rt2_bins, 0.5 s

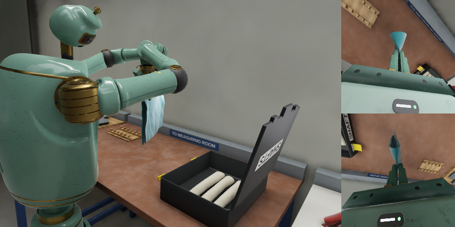R 423 93 318, 9 10 -99, -70 71 0, 5. L 546 211 320, 10 10 -99, 70 -72 0, 4. Base. Camera -54 -867 509, 52 82 -24, 85 -52 4

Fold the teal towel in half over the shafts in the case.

0 127 127 129 126 127 130 239 126 128 129 128 127 130 250 128 128 128
